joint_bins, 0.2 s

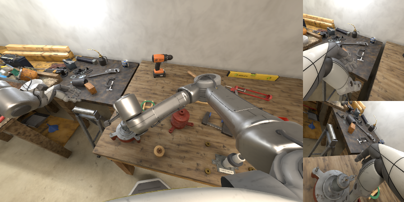R joints 68 25 -85 128 29 -90 92, 468 100 187, 0 0 -100, 91 42 0, 73, tips 9 -10 133, 18 112 134, 6 47 83, -11 44 71. L joints 31 90 -38 117 -121 34 -88, 580 322 266, 27 -58 -77, -91 -42 0, 34, tips 14 -26 134, 26 -76 135, 7 -76 136, -11 -43 71. Torso joints 894. Base. Camera 133 -8 690, 65 -9 -76, -14 -99 0

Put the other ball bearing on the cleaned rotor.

128 128 128 128 128 128 128 181 128 128 128 127 128 128 128 128 127 128 128 128 128 128 128 128 128 128 128 83 128 128 128 128 128 128 128 128 128 128 128 128 128 128 128 128
